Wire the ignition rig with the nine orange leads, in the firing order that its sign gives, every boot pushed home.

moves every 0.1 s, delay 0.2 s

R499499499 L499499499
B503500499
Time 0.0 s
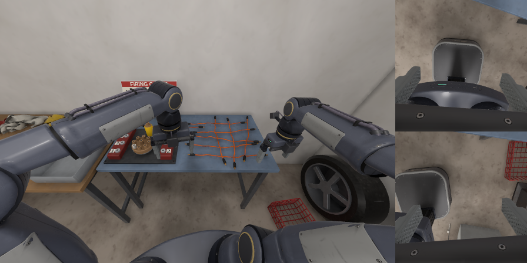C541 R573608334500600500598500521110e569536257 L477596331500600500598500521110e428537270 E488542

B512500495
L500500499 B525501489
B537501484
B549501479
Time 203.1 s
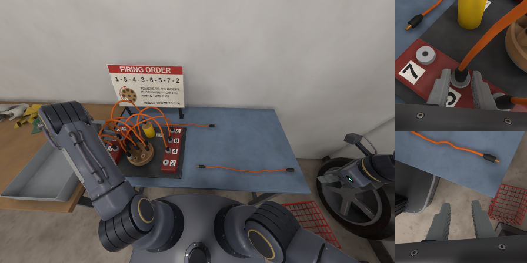C552 R609617291493599516591500541028e598564205 L383653362563571533546501411028e405568317 E503553

R458518539491483494500e496458567 L476468487
R461517536492484493500e483457567 L477470487
R465515532493486494500 L481474488
R470513528494488495500 L484477490
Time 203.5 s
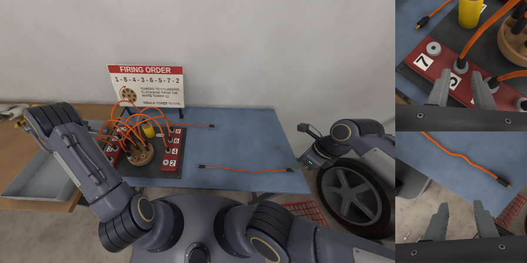C552 R593625306499600502580500560036e600551225 L374641358562571533546501411028e403565312 E503553

R475509525496489495500 L486479491
R479507521497491496500 L488483492
R482507519498492496500e438484541 L490485492
R483508519498492496500e460495535 L491484493
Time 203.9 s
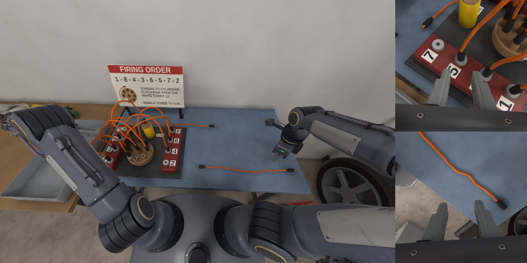C552 R582630318507600493568500573036e580533251 L367632354562571533546501411028e400564308 E503553

R480510521497491496500e468500536 L491481491500499501500
R471513530495487494500e457505546 L491472486498496503500
R461517540494483491500 L492462479496493506500
R456519545494481489500 L499458472494489509500
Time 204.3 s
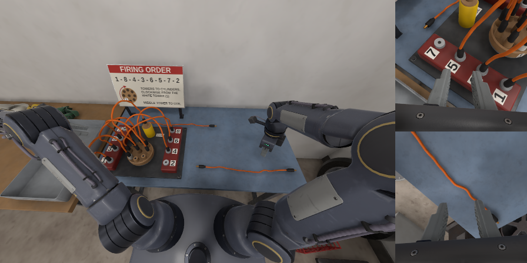C552 R573633327514598490559500581036e559529267 L363626351561571534547501412028e398564306 E503553

R456520546495481489500 L507458464491485512500e539451470
R458519544496482489500 L514463457489483513500
R461517543497483489500 L518471454488483512500
R463515540498484490500 L519481452488484511500e528463420
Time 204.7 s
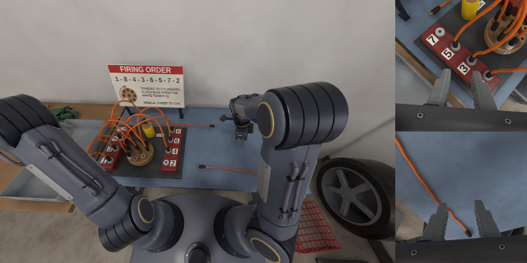C552 R556641345533594487535500594036e537536289 L363609338544582535562500421028e408548296 E503553

R466513537499485491500 L519489453488486509500
R466513538500485490500 L519491453489487508500e499495397
R463515542500483489500 L518491455489487508500e498507412
R459517547500481488500 L516489458489487509500
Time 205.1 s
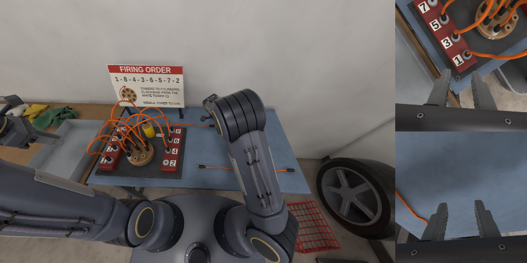C552 R540648362548587493514500599036e519549302 L371602319524593529578499437028e420533264 E503553

R459518548501482488500 L513492469491490506500
R462517546502483489500 L509494480494494503500
R470516539502485491500 L505497490
R480513530502489493500 L503499495499499500500
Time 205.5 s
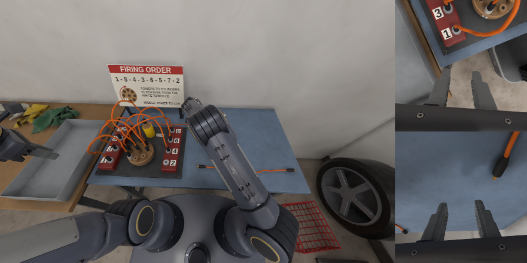C552 R523656381563578507488501599036e505568311 L376599305511598519587500451028e421536235 E503553

R491510519502493496500
R498506511502496498500 L501499499
R501502504
hold
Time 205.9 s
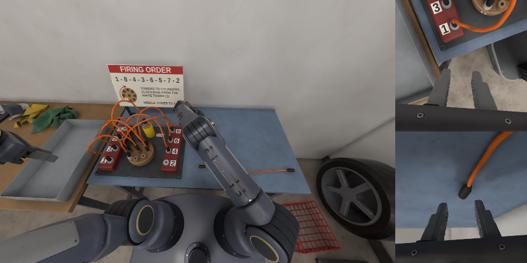C552 R516662392568572517475501597036e500584316 L377599303510598518588500452028e422537232 E503553

hold
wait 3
R502499499 L502499498
L503499498
R502499499
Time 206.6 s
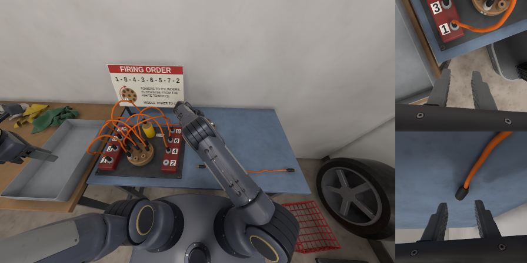C552 R516662393568571518474500597036e500585316 L377599303510598518588500452028e422536233 E503553

L501499499
hold
R503501500
R509506502500500499500e499506501
R516512504
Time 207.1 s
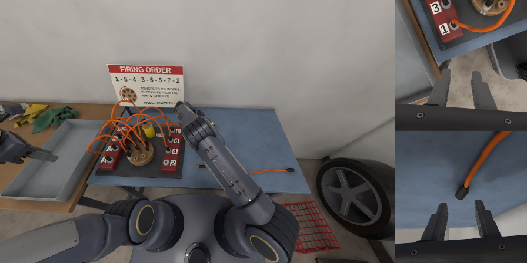C552 R516662393568571518474500596036e500585316 L377599303510598518588500452028e422537233 E503553

R520518505501500499500
R520520505501500499500
R514516502
R508510500
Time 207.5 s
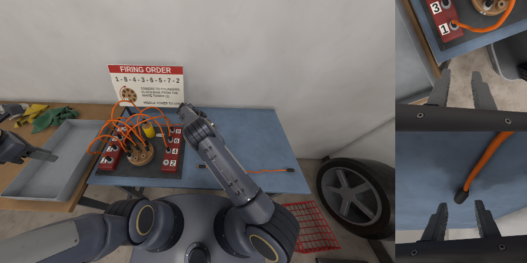C552 R521667395569570519474500596036e500588318 L377599303510598518588500452028e422537233 E503553

hold
hold
hold
R501499499500500500464
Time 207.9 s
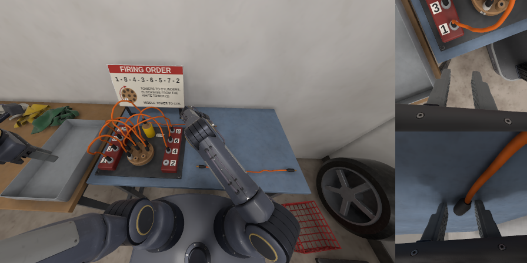C552 R525672396569570519474500596036e501590319 L377599303510598518588500452028e422537233 E503553

hold
hold
hold
hold
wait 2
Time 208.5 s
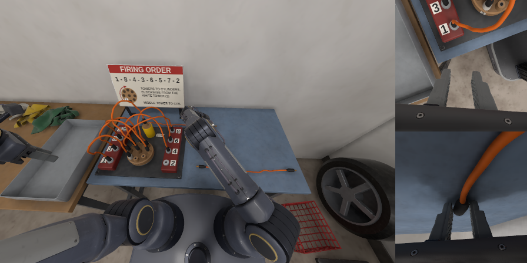C552 R525672396569570519474500596017e501590319 L377599303510598518588500452028e422537233 E503553

hold
R504496499
R510492499
R521488498
R532486497500501500500
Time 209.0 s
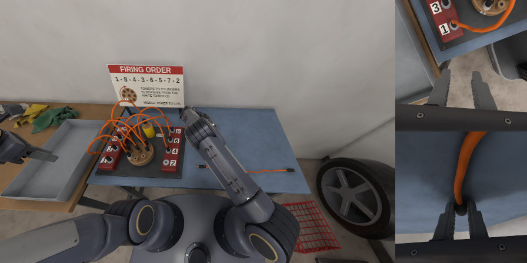C552 R526671396569570519474500596016e501590319 L377599303510598518588500452028e422537232 E503553

R547485497
R557487496500502501500
R565489495500503501500
R565490495500503500500e524484506
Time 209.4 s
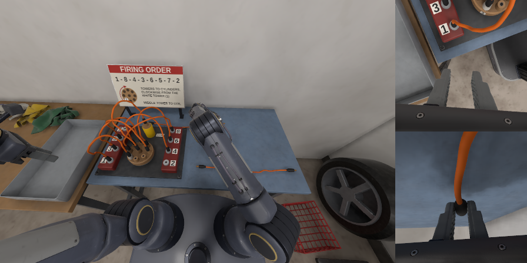C552 R541665395569570518475500597016e506582319 L377599303510598518588500452028e422537233 E503553

R565490495500503501500e526486506 L501499499
R565490494500503502500
R565489493499503505500
R563487491499503509500
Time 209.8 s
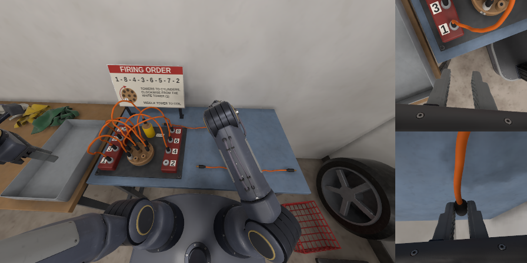C552 R568662393569571515479500598016e516574321 L377599303510598518588500452028e422536233 E503553

R562485489498503513500
R561483488498503516500
R560482487498503518500
R558482487498503518500
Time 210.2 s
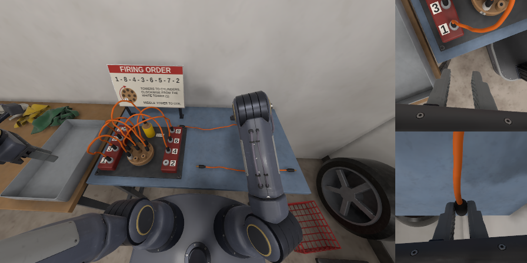C552 R593656389559580510483500599016e537565322 L377599303510598518588500452028e422537233 E503553

R551484489498503516500e555497490
R544486490498503514500
R532489493498502510500
R522492494499501506500
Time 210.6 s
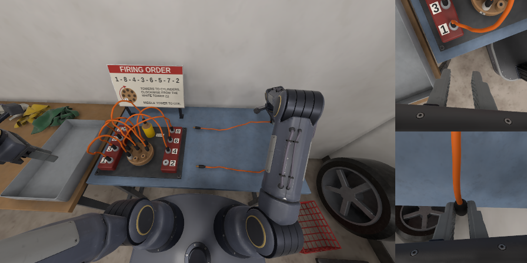C552 R615650385538592505488499599016e564559318 L377599303510598518588500452028e421536233 E503553

R509496497500500503500
hold
hold
hold
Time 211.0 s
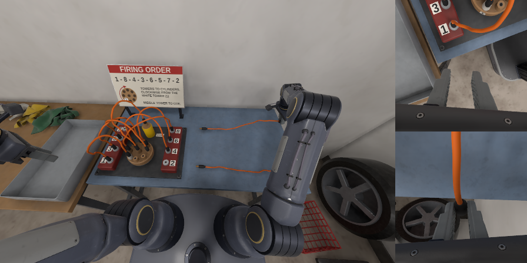C552 R623647383530595504489500599016e574561316 L377599303510598518588500452028e422537233 E503553

hold
hold
R499500499
hold
hold
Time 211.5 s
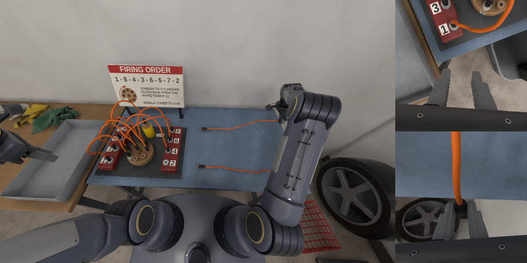C552 R623647383531595504489500599016e574560316 L377599303510598518588500452028e422537233 E503553

hold
hold
R494497495499500503500
R486494490499501508500
R473489481499502514500
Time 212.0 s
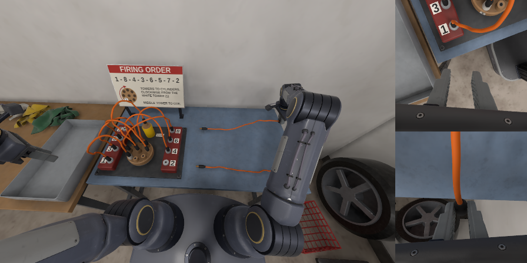C552 R623647383531595504489500599016e573560316 L377599303510598518588500452028e422537233 E503553

R462485474498502520500
R452480467498502525500
R444476462498502529500
R442474461498502531500
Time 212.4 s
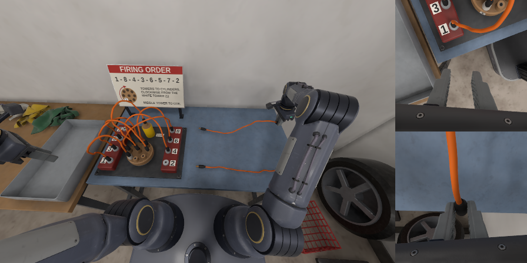C552 R613644376514599502491500600016e576555309 L377599303510598518588500452028e422537233 E503553

R441473461498503532500
R440472460498503532500
R441472461498502531500e505485468
R441474461499503529500e501485467
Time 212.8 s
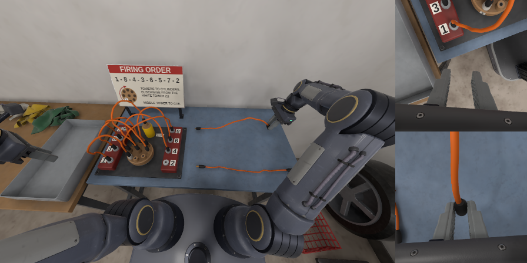C552 R590634361472596500495499600016e581545294 L377599303510598518588500452028e422537233 E503553

R443478462499505524500
R443482461500507518500
R443488461500509512500
R443493462500511506500
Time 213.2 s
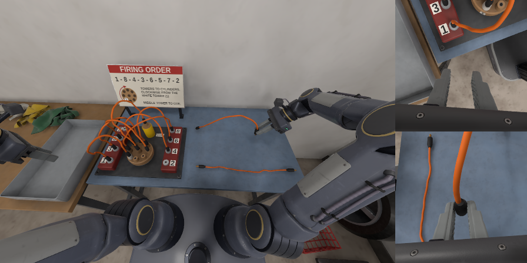C552 R566624346438579501501499600016e582539280 L377599303510598518588500452028e422536233 E503553

R444497463500512503500
R446499463500512501500
R446500463500512500500
R444499466500513500500
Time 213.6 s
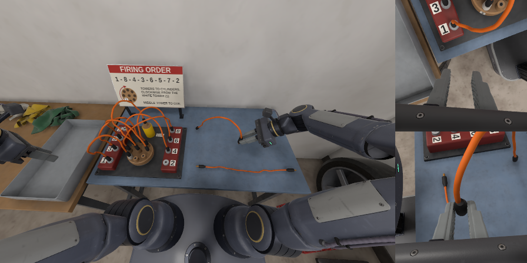C552 R542620331431571512516499599016e579533260 L377599303510598518588500452028e422536233 E503553

R443499471500513500500
R441499475500512501500
R442500479500511501500
R456499486500509501500
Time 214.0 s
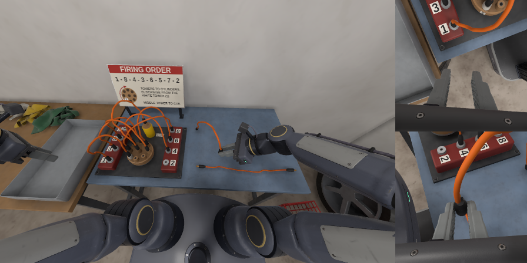C552 R519620317435572524534499594016e579534243 L377599303510598518588500452028e422537233 E503553

R472498493500506501500
R483498498500503501500
R484499498500503500500
R484499498500503500500
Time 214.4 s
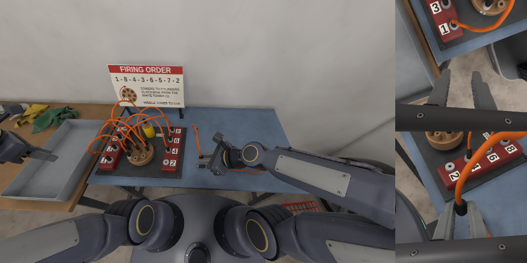C552 R501621311438572532546500589016e580534244 L377599303510598518588500452028e422537233 E503553

R484498497501503500500
R484498497501503500500
R483498497500503500500
R483498498500503501500
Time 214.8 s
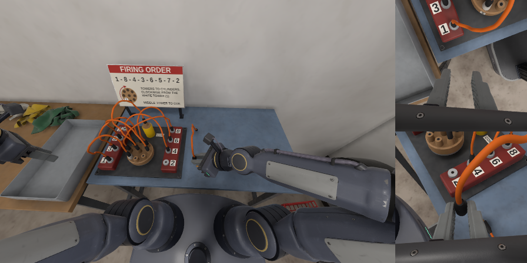C552 R494620310440572535550499587016e579533249 L377599303510598518588500452028e422537233 E503553

R484498499500503501500
R484499499500504501500
R484498499500504500500
R484498499500504500500
